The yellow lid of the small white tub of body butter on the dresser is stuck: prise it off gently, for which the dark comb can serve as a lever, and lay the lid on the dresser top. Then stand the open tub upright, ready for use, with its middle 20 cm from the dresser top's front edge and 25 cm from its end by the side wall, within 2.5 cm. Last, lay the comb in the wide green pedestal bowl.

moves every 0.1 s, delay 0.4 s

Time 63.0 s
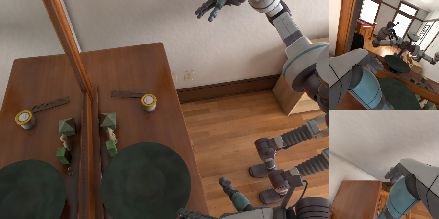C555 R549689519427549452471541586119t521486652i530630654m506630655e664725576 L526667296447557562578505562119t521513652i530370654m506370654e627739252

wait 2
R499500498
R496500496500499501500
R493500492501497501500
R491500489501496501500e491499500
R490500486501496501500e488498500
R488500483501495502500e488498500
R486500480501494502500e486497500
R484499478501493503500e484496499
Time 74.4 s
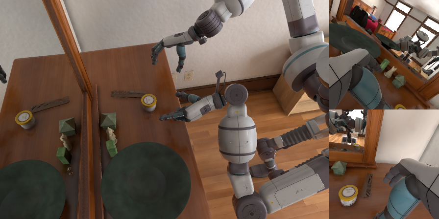C555 R503705453477593473406486530091t521502653i530615655m506614654e624624533 L506710402421544543547499588077t522508653i522376655m509446593e580759320

L487532510e506514505
L490527506e506512501
L495514502500500500500
hold
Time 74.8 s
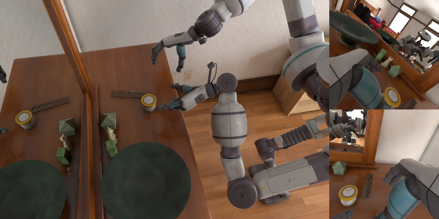C555 R503705453477593472406486530091t521502653i530615655m506614654e624624533 L502720418418542539542497591077t522508653i522376655m509446593e579762332

hold
R500500500
hold
R501500502500499500500 L498502500t500497500i500501500
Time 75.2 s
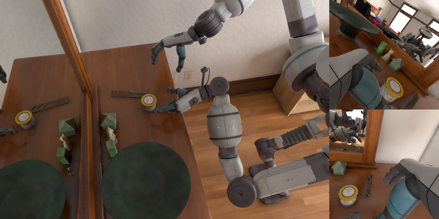C555 R503705453477593472406486530091t521502653i530615655m506614654e624624533 L498729420418542539542497591077t522508653i522376655m509446593e581766332

R506501516496495501500 L489509500t500494500i500505500
R512502532490491502500 L478519499t500494500
R515504544487488503500e535564567 L473523502500500500500t499494500i499504500e504505499
R514504545486488504500e535573563 L473522504t499496500i499505500e502502500
R512505537487488504500e530574552 L476517504t500496501i500503501e500501504
